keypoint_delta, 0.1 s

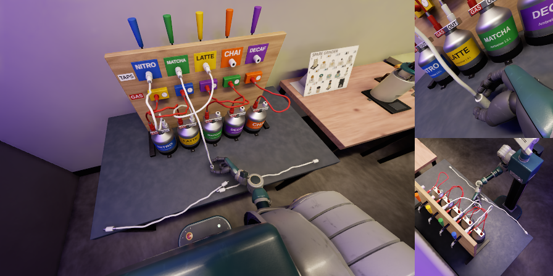R 26 687 280, -92 40 1, 0 -3 100, 26, tips 15 26 125, 24 67 126, 6 67 125, -10 40 66, -21 39 59. Base. Head -16 56. Camera 721, 0 83 56, 100 0 0

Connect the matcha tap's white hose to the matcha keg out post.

R500500502501500512501500488t500506500i500493500m500495500r500500500l501500500 B500500500
